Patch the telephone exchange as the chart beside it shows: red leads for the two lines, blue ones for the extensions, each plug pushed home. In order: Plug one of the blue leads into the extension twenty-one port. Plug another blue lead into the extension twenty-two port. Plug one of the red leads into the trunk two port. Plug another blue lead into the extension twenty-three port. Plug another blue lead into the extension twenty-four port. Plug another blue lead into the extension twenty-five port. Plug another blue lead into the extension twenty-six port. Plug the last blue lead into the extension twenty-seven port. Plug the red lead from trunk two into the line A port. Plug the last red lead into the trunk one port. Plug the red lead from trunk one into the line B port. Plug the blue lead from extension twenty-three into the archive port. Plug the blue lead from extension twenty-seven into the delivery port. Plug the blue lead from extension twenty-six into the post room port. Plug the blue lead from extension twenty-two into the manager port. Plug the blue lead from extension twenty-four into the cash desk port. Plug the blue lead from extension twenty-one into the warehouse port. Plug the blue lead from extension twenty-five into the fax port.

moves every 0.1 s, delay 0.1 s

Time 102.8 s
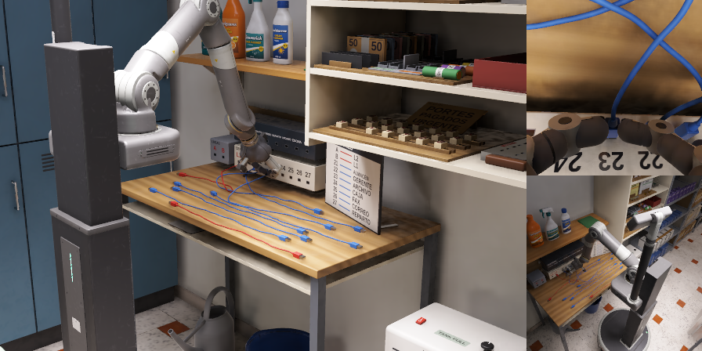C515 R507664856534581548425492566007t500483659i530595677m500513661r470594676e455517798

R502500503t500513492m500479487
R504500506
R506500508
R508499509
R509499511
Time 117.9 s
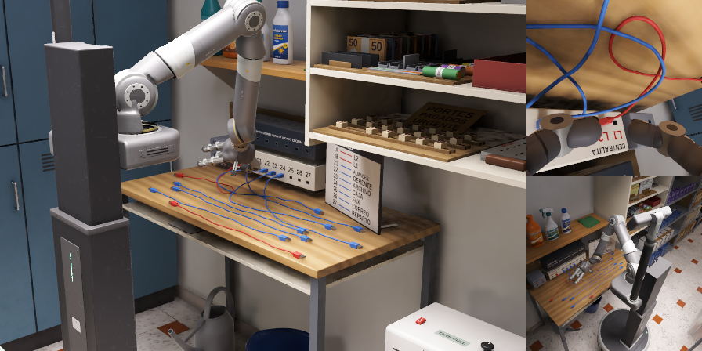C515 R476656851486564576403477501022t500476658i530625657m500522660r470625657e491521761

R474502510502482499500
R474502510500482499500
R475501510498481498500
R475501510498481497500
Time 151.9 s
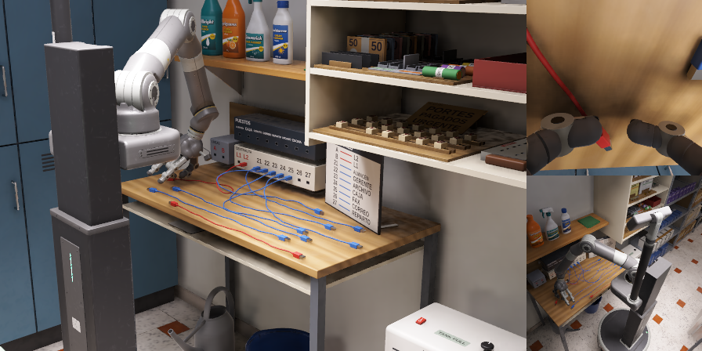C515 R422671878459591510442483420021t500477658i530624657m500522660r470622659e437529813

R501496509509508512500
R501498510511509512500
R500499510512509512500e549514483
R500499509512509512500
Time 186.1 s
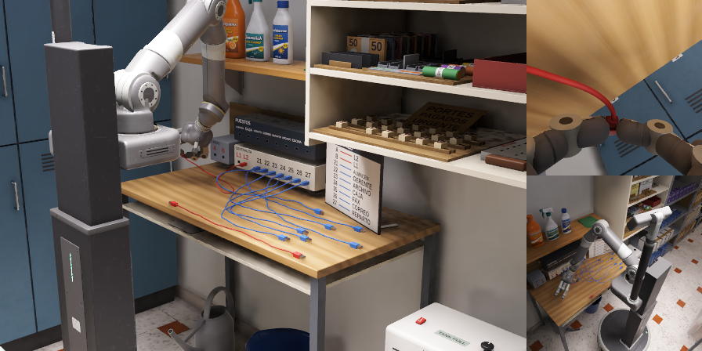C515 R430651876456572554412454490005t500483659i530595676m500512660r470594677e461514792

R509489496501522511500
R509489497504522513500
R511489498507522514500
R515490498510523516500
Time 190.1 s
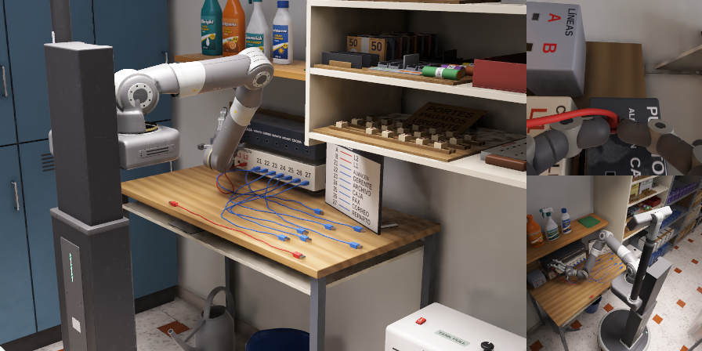C515 R474637893514493599500400493005t500484658i530594677m500513661r470595677e495560779

R504499503t500512493m500481488
R506500505
R507500506
R509499507
R510499508
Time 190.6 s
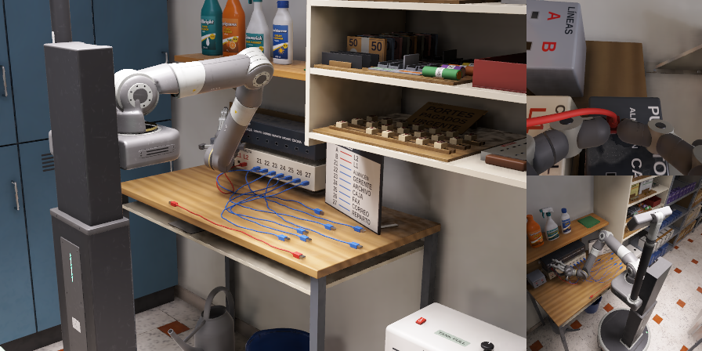C515 R475637894514493599500400493005t500484658i530594677m500513661r470595677e495560779

R511499509
R509499507
hold
hold
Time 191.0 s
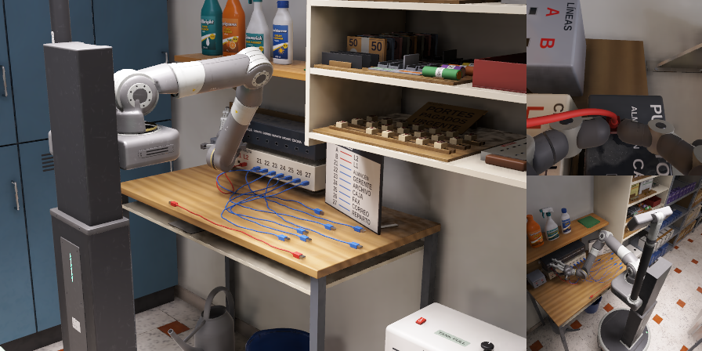C515 R476637895514493599500400493006t500484658i530594677m500513660r470595677e495560780

R505499504t500507496m500487493
R503499502t500501499m500497499
R502499501t500499500m500501500
R502499500t500497500m500503500
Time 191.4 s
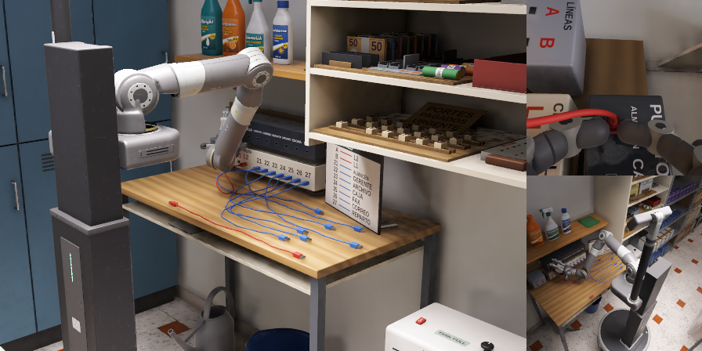C515 R476637895514493599500400493006t500483658i530594677m500513660r470595677e495560780

R501499500t500496500m500504500
R500500499t500493500i500506497m500508500r500505497
R497500494t500492501i500517491r500517491
R497501488t500496500i500523486r500520488
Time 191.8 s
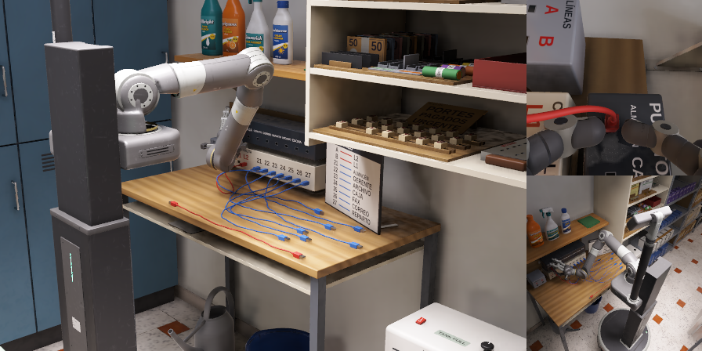C515 R477637894515493599500400493017t500478658i530597675m500518660r470597675e495560779

R497500483498500499500t500499500i500520486r500516490
R497499481495501496500i500512491r500514489
R498496488487502489500i500508493r500511492e493465500
R498493497480502482500i500505496
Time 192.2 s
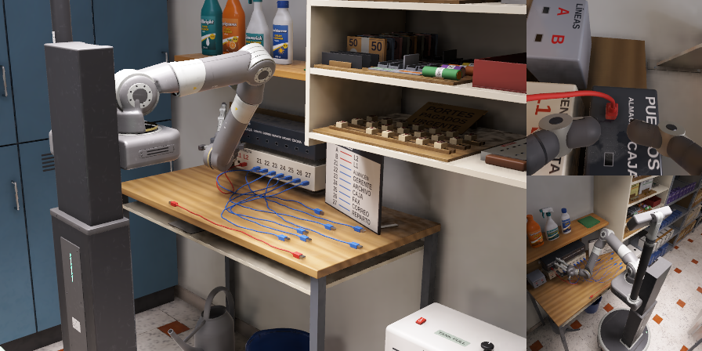C515 R475637887516501599491400503022t500476658i530621660m500522660r470620660e495552777

R497492502476501480500i500504497r500504497
R498492503475500480500
R498492503474500479500
R497492504473501478500
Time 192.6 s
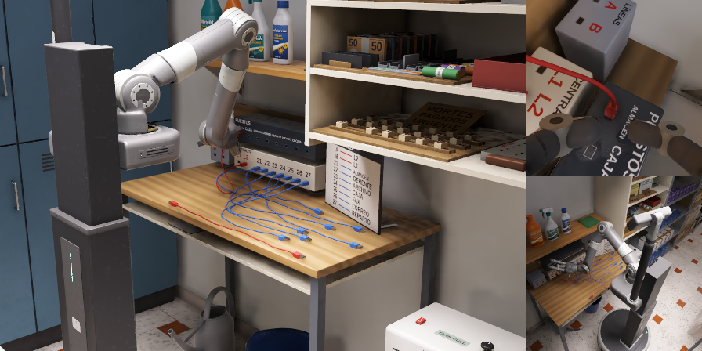C515 R475635888520527594465412532022t500476658i530624657m500522660r470625657e483531783

R495492506474501478500i500501499
R495493506475499481500
R497494506476498483500
R498495507478498485500
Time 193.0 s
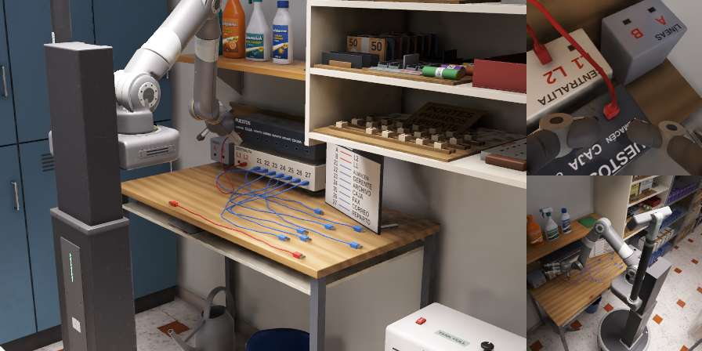C515 R474632890532554578438449560022t500476658i530623658m500522660r470624657e452507791

R497496508480497487500
R497497508481496489500
R498497507483496491500
R498497506486496493500
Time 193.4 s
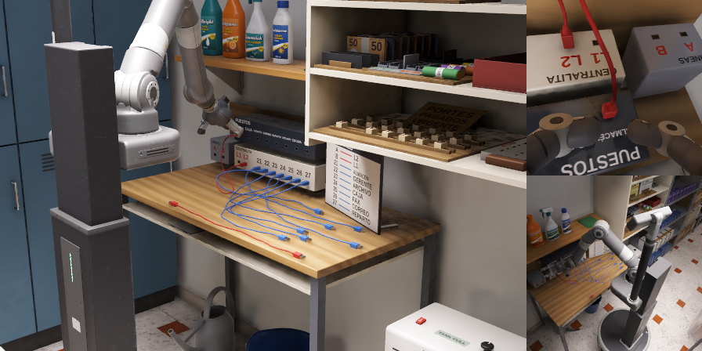C515 R473632892538567564428479566022t500476658i530623658m500522660r470624657e432503796

R498497505491498495500
hold
R500500500499500500500
hold
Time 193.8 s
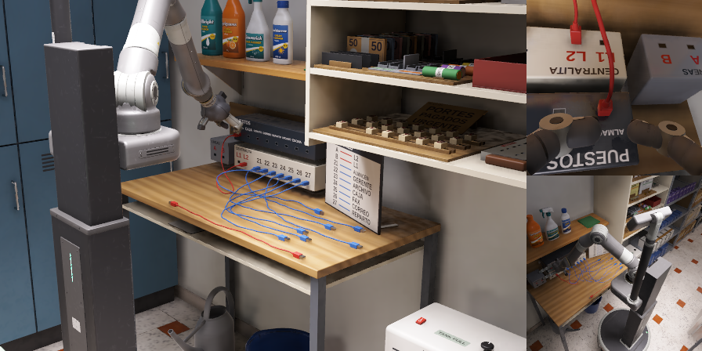C515 R472631893540570559425487565022t500476658i530623658m500522660r470624657e424503798

hold
hold
hold
R505505503
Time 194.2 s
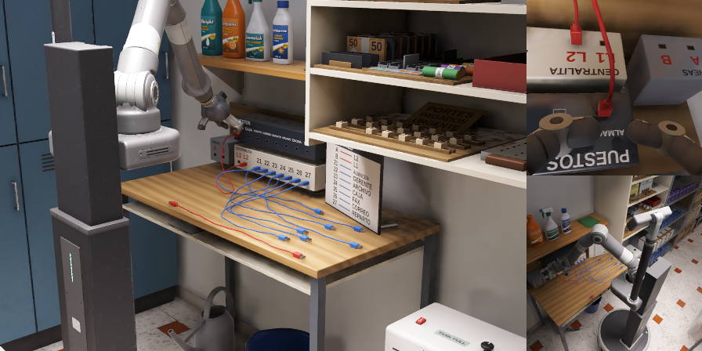C515 R472631893540570559425487565022t500476658i530623658m500522660r470624657e424503798

R509510507
R510512508500499500500
R509511507e514510506
R506509504e511508505
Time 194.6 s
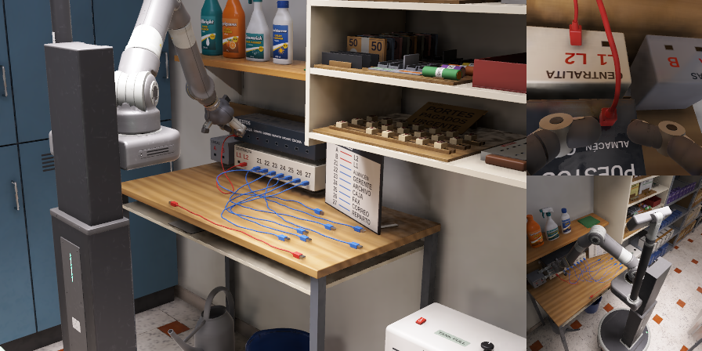C515 R476635896539570559425488565022t500476658i530623658m500522660r470624657e426506800

R504507503e507506504
Re503503502
hold
hold
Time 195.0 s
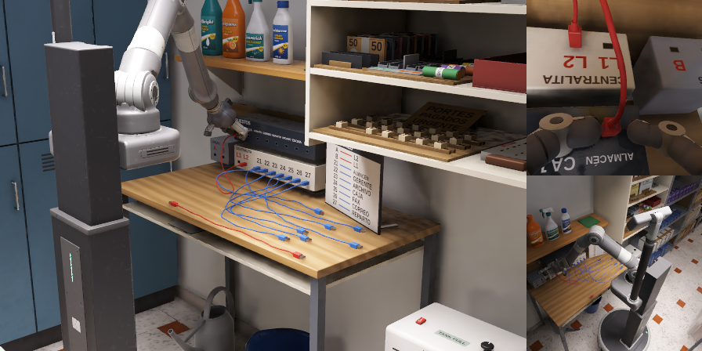C515 R477638898539570559425487565022t500476658i530623658m500522660r470624657e429509802

R500500499t500504500m500496500
Rt500505500m500495500
Rm500495500
Rt500504500m500495500
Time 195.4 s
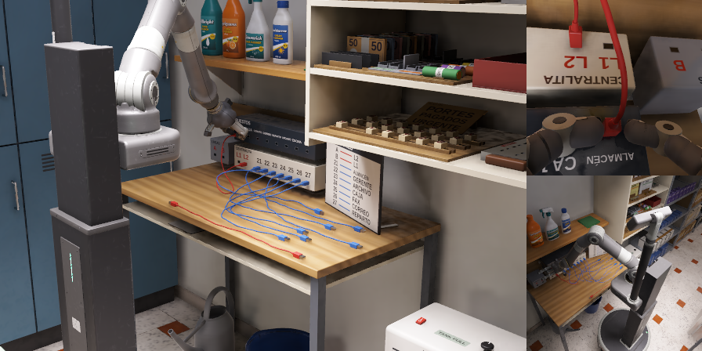C515 R477638897539570559425487565014t500480658i530623658m500518660r470624657e429509802

Rt500498500m500495500
Rt500501499i500501499m500496498
Rt500508495i500498501m500486492r500497503
R501500500t500515491i500495504m500478485r500493506
Rt500516490i500492506m500476483r500491508
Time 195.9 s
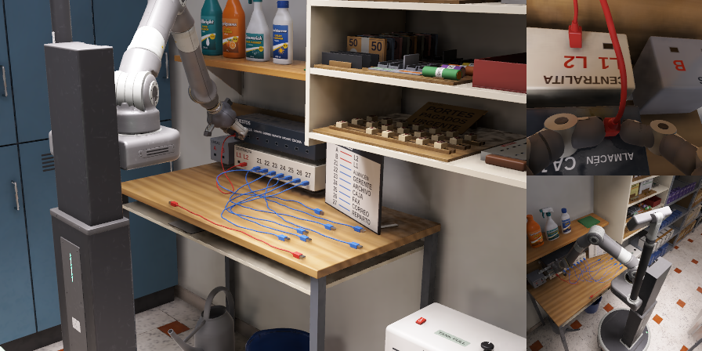C515 R477638897539570559425487565010t500480657i530620661m500514659r470623659e429509802

Rt500518490i500493505m500475484r500492506
Ri500496503m500476485r500492506
Ri500499501r500494505
hold
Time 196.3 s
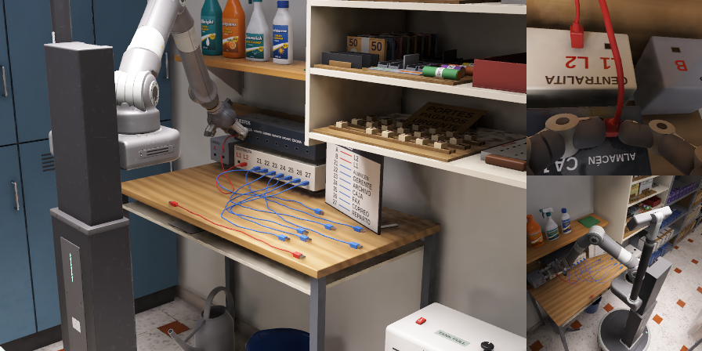C515 R477638897539570559425487565009t500481657i530607671m500513659r470610669e429509802

hold
Ri500499500r500498501
R497499499r500496502
R495499497r500495503
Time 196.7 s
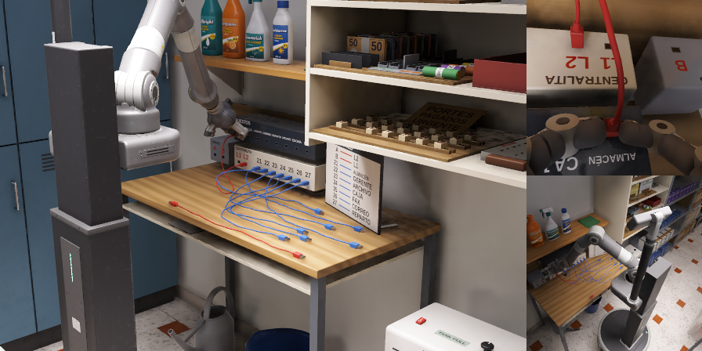C515 R477638897540570559425487565009t500481658i530607671m500513659r470608670e429509802

R493500496i500495503r500495503
R491500495i500493504r500495503
R489500493
R488500492
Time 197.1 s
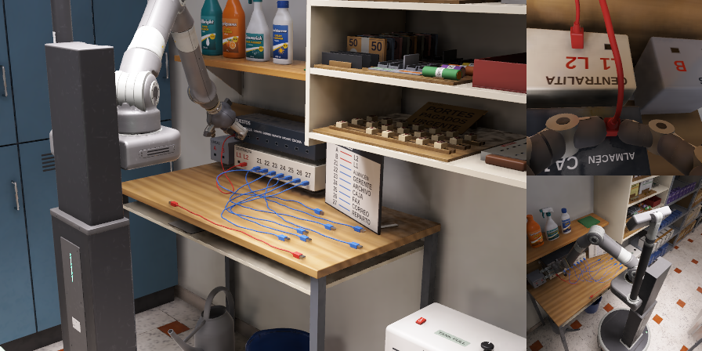C515 R477638896540570559425488565009t500481658i530602673m500513660r470602674e429508802

R488500492
R489500493i500498501
R493499495
R496501495
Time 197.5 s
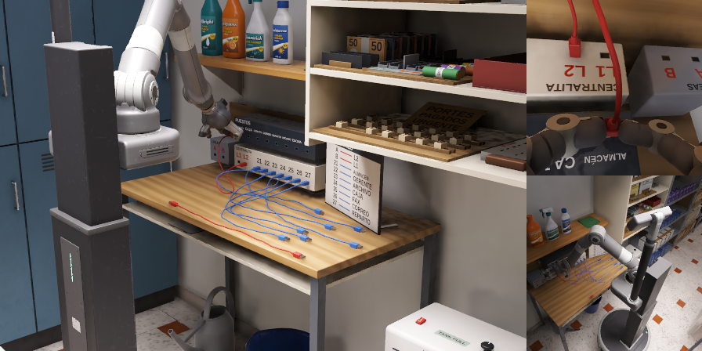C515 R472638893539570559425487565008t500482658i530599675m500513659r470600674e427507801

R497500495
R496500496
R497500497
hold
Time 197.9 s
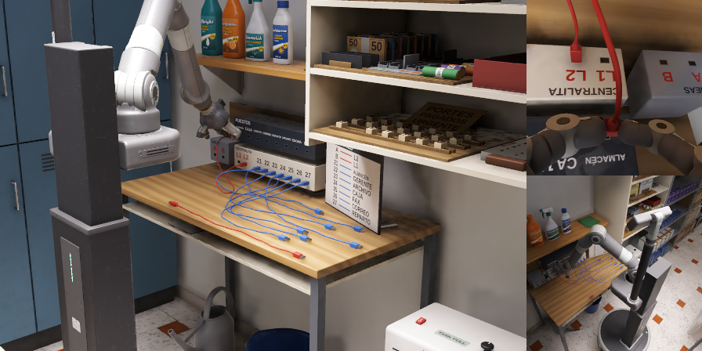C515 R471638892539570560425487565008t500482658i530599675m500513659r470600674e427506800

hold
R490500501
R479501503
R469505509500501499500e474506509
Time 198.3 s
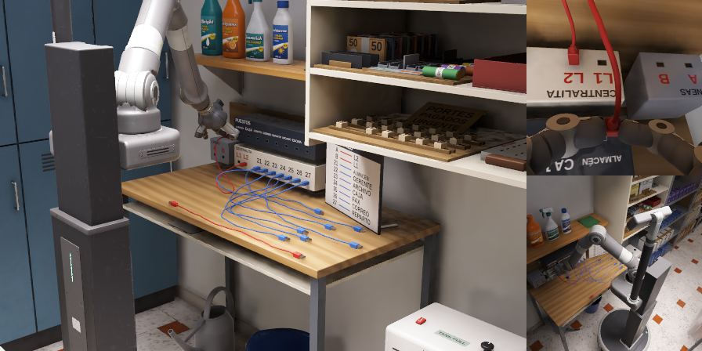C515 R466638892539570560425487565008t500482658i530599675m500513659r470600674e423506801

R466511516500502498500e465514515
R467517523503503494500e458526522
R470522528505504490500e456537526
R471525531503504492500e459540524
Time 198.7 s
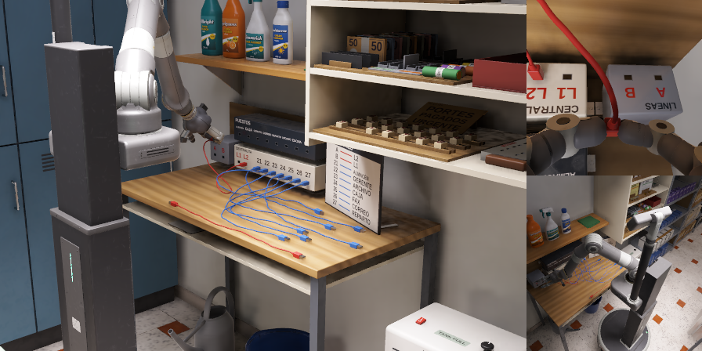C515 R452645902547565560427490567008t500482658i530599675m500513659r470600674e407516809

R473524531498504497500e467538519
R480521528494503502500e483530514
R486520525492502505500e510522512
R493520524493501506500e530521513
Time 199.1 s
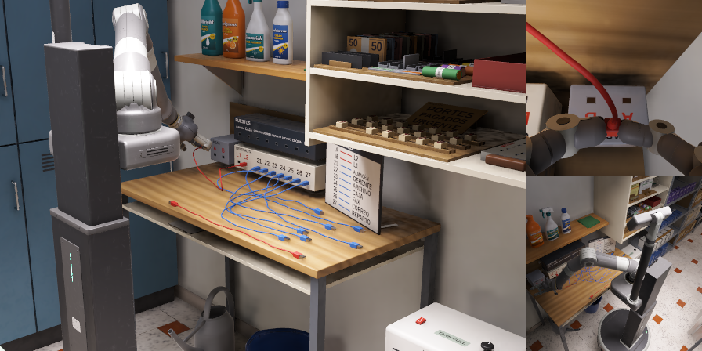C515 R443655914549569553430495571008t500482658i530599675m500513659r470600674e401530816

R503522523496500504500e528525513
R509522520499500501500t500517489i500499500m500477486
R510517514500500500500
R509510508
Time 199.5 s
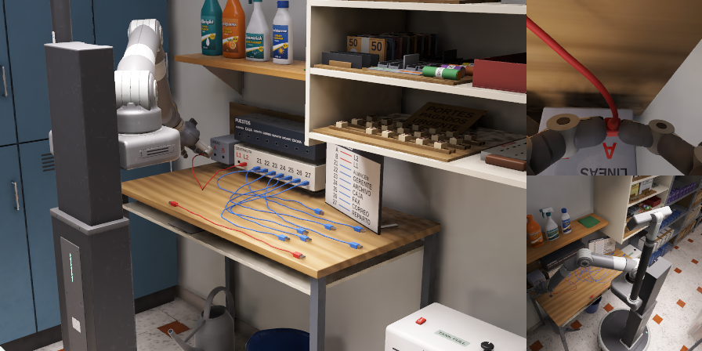C515 R445664922548573549431496572008t500482658i530598675m500513659r470600674e408539821

R506504504i500497501
hold
R499499500
hold
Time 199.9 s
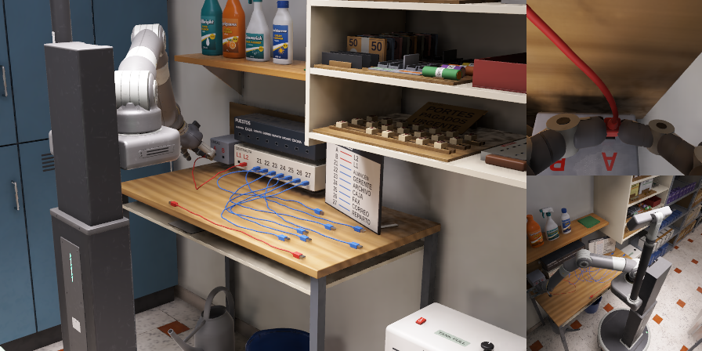C515 R447665924548573550431496572008t500482658i530595676m500513659r470600674e411543822

R501499500
R504500502500499501500
R506500503500498501500
R506500503
